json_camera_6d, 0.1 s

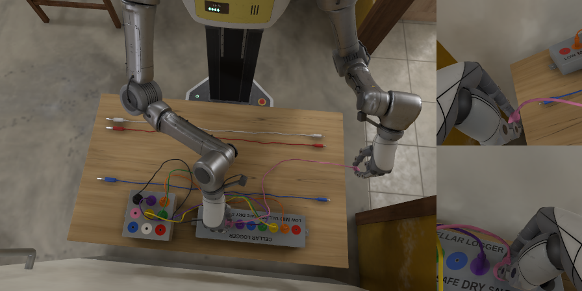R 31 243 948, 33 39 86, -27 91 -31, 0, tips 17 41 134, 17 62 135, 7 48 72, -11 44 63. L 431 70 931, -17 32 93, -7 -95 32, 3, tips 16 -37 134, 17 -64 135, 7 -48 70, -11 -46 62. Base. Camera 1045, -1 -31 -95
{"right": {"position": [0.031, 0.243, 0.948], "rotation": [0.906, 0.128, -0.403, -0.266, 0.913, -0.308], "gripper": 0.000, "thumb": [0.017, 0.041, 0.134], "index": [0.017, 0.062, 0.135], "middle": [0.007, 0.048, 0.072], "ring": [-0.011, 0.044, 0.063]}, "left": {"position": [0.431, 0.070, 0.931], "rotation": [-0.983, 0.017, -0.182, -0.075, -0.946, 0.315], "gripper": 0.003, "thumb": [0.016, -0.037, 0.134], "index": [0.017, -0.064, 0.135], "middle": [0.007, -0.048, 0.070], "ring": [-0.011, -0.046, 0.062]}, "base": [0.000, 0.000, 0.000]}

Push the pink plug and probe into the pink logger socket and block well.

{"right": {"position": [0.030, 0.246, 0.964], "rotation": [0.907, 0.136, -0.398, -0.269, 0.915, -0.300], "gripper": 0.000, "thumb": [0.022, 0.079, 0.113], "index": [0.025, 0.024, 0.113], "middle": [0.007, 0.048, 0.069], "ring": [-0.011, 0.045, 0.061]}, "left": {"position": [0.431, 0.071, 0.931], "rotation": [-0.983, 0.017, -0.182, -0.074, -0.946, 0.314], "gripper": 0.000, "thumb": [0.017, -0.043, 0.133], "index": [0.017, -0.059, 0.134], "middle": [0.007, -0.048, 0.070], "ring": [-0.011, -0.046, 0.062]}, "base": [0.000, 0.000, 0.000]}
